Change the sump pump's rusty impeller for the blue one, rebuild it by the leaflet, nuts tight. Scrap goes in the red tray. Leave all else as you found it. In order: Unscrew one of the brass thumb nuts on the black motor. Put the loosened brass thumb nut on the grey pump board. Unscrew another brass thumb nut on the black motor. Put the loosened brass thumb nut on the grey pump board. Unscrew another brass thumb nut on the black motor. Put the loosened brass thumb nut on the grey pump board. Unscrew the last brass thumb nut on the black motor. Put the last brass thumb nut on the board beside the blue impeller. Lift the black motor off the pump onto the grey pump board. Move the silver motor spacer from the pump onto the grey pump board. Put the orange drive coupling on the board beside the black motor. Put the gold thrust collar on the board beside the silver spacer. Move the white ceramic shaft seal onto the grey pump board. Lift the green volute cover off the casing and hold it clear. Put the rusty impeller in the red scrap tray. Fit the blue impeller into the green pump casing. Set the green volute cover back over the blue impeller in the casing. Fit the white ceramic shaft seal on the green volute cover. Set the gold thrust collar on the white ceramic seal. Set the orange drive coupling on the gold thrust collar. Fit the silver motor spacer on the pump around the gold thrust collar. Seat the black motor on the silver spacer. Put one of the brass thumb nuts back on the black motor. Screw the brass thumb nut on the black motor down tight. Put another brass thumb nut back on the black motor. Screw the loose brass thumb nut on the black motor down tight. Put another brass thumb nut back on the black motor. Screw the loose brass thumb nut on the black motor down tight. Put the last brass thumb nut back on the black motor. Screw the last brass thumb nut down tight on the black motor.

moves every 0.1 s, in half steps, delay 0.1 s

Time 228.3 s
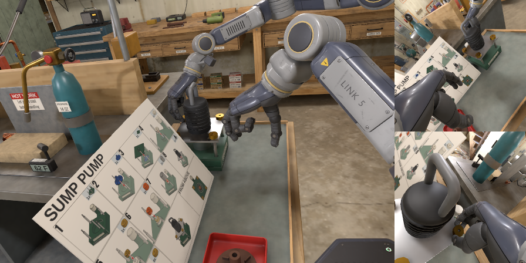C529 R475604463504599489406500466019t515529624i524562625m506564625r490540563l479539557e566532509 L519582381500600501583500444070t515495624i524411625m506410625r491460566l479461559e562572303

R502498501499538502500r500500497l501501497
R501498502500538500500t503523493i498491497m500487495r500500497e485444485
R501498502500538500500t505525491i498490496m500485493r500500497l500500498
R501498502500540500500t506528490i498488496m499483493r500501497l500500498
R501498502500540500500t508528490i498489496l500500498
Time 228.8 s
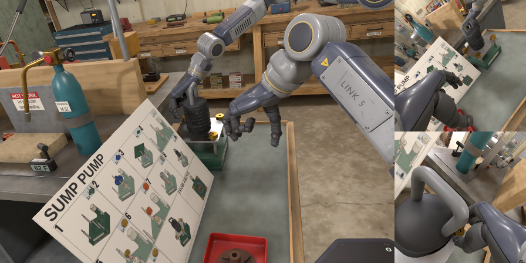C529 R475604463499599488400500501018t511529624i524560625m507564626r490540559l479540553e563519506 L519582381500600501583500444070t515495624i524411625m506410625r491460566l479461559e562571303

R501498504500530500500m498483492r500501498l500501498
R501498504500516500500
R501498502
Rt510528489r499501499l500501499
hold
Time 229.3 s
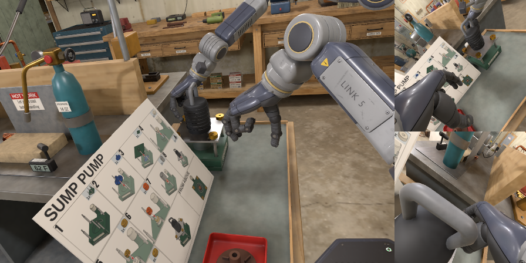C529 R475604463498599488401500514017t511529624i524560625m505563625r490541557l478541551e561516504 L519582381500600501583500444070t515495624i524411625m506410625r491460566l479461559e562571303

Rt506515496i499494498m500492497
R501496502t499500500i500499500m500499500r501499501l500499501
Rt500498500i500501500m500501500
R502498501t500498500i499503500m500503500
R504500501t500497500i499504500m500504500
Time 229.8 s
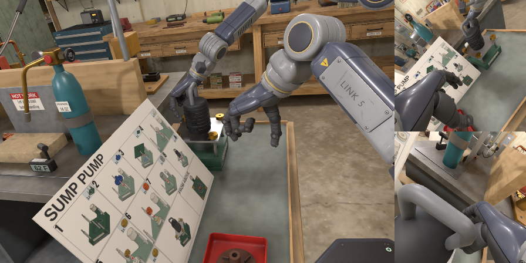C529 R475604463498599488401500515021t511527624i525562625m505565626r491541557l478541552e561516504 L519582381500600501583500444070t515495624i524411625m506410625r491460566l479461559e562571303

Rt501494500i500508500m500507500r500500502l501500502
Rt503495500i500507500m500505500r499499504l501498503e499510502
R503500497t503498500l501499505e508538515
Rt503500500m501500499r500500505l500499503e514568523
Re517574519
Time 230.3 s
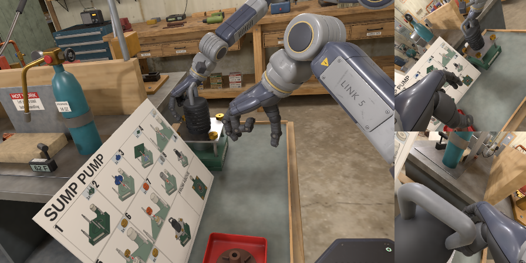C529 R475604463498599488401500515034t513522624i524571625m506571626r490540561l479539556e562520506 L519582381500600501583500444070t515495624i524411625m506410625r491460566l479461559e562571303

Rt501501500r500501503l500500502e517576513
Rr500500502e515576506
R501498498e516578501
Rl500500502e514578494
Re514576487
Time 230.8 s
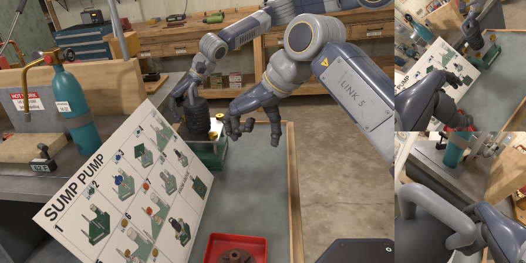C529 R475604463498599488401500515033t515523624i524571625m506571625r490540566l479539558e568540509 L519582381500600501583500444070t515495624i524411625m506410625r491460566l479461559e562571303

Re512574480
Re511572474
Re509568467
R502496499t500496500i500504500m500504500e508562465
R508474502t500488500i500512500m500512500e503538476
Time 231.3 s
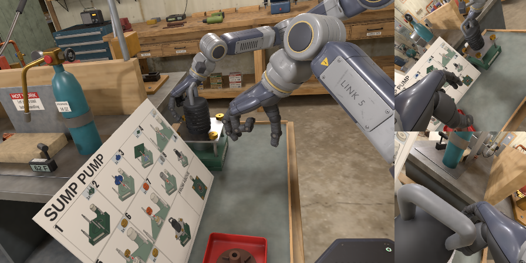C529 R475604463498599488401500515034t515522624i524571625m506571625r491540566l478539560e572560504 L519582381500600501583500444070t515495624i524411625m506410625r491460566l479461559e562571303

R517448505502498501500t500482500i500517500m500517500e501506498
R541442518504498499500m500513500e517492521
R568450532506496500500e540494534
R585462539506496500500e558502537
R592472541505496497500e567508536
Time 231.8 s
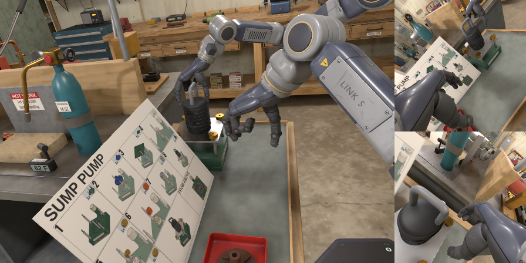C529 R488591470498600492401499513069t515504624i524589625m507589625r491540566l478539560e581565508 L519582381500600501583500444070t515495624i524411625m506410625r491460566l479461559e562571303

R596476542505496497500e572510531
R596478542505496497500e577508528
R594478541505494497500
R594478541507494498500
R594478541507496498500
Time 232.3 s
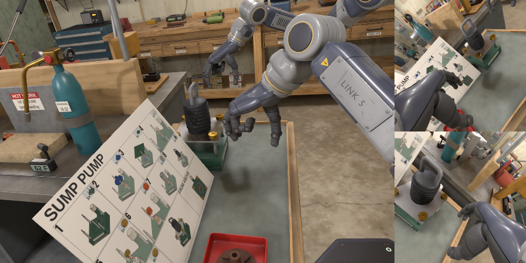C529 R514584482499600498400499509070t515504624i524589625m507589625r491540566l478539560e603568514 L519582381500600501583500444070t515495624i524411625m506410625r491460566l479461559e562571303

R590478540505496497500e580500510
R559486525
R523496507
R502500499
hold
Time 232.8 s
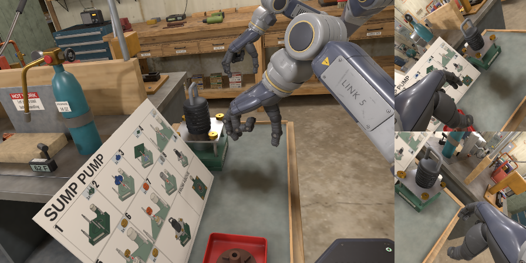C529 R527582488500600500400500507070t515504624i524589625m507589625r491540566l478539560e615569515 L519582381500600501583500444070t515495624i524411625m506410625r491460566l479461559e562571303

hold
hold
hold
hold
hold
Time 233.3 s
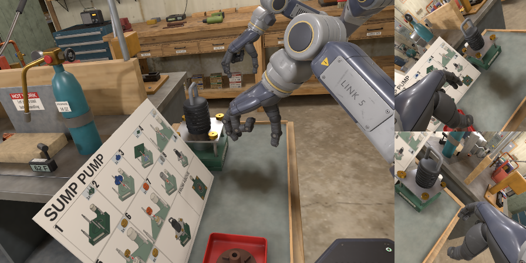C529 R527582488500600500400500507070t515504624i524589625m507589625r491540566l478539560e615568515 L519582381500600501583500444070t515495624i524411625m506410625r491460566l479461559e562571303

hold
hold
hold
hold
hold
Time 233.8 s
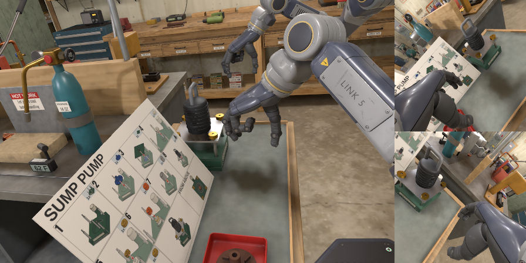C529 R526582488500600500400500507070t515504624i524589625m507589625r491540566l478539560e614568515 L519582381500600501583500444070t515495624i524411625m506410625r491460566l479461559e562571303

hold
hold
hold
hold
hold
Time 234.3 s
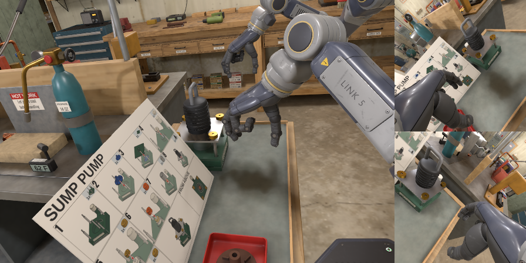C529 R526582488500600500400500507070t515504624i524589625m507589625r491540566l478539560e614568515 L519582381500600501583500444070t515495624i524411625m506410625r491460566l479461559e562571303

done
